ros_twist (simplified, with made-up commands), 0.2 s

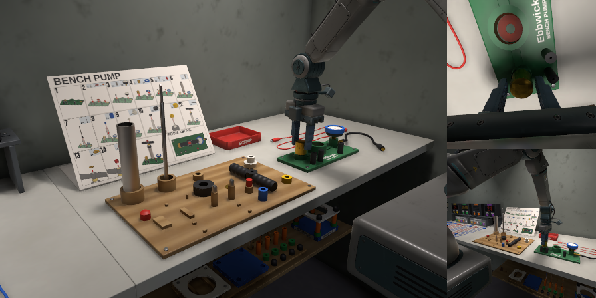R 596 -158 49, 0 0 -100, -100 7 0, 43. Base. Camera -61 591 386, 77 -54 -34, -58 -81 0

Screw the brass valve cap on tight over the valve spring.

twist: {linear: {x: -0.002, y: 0.002, z: -0.001}, angular: {x: 0.00, y: 0.00, z: 0.02}}
gripper: {position: 0.043}
cmd_vel: {linear: {x: 0.000, y: 0.000}, angular: {z: 0.00}}
